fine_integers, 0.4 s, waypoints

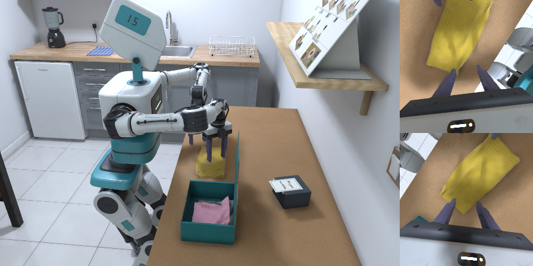R 413 -19 876, -1 0 -100, 82 57 -1, 64. L 310 130 876, 0 0 -100, -82 -57 0, 64. Base. Camera 464 -1293 1673, -9 88 -47, 99 10 0
41295,-1853,87590,-14564,-27768,109,6379,31048,13044,87576,-27773,14590,-4,6442,0,0,0

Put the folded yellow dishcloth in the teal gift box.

44072,1944,87436,-8298,-30257,26,6379,31569,9343,87434,-30341,8272,-37,6442,-5,1,0
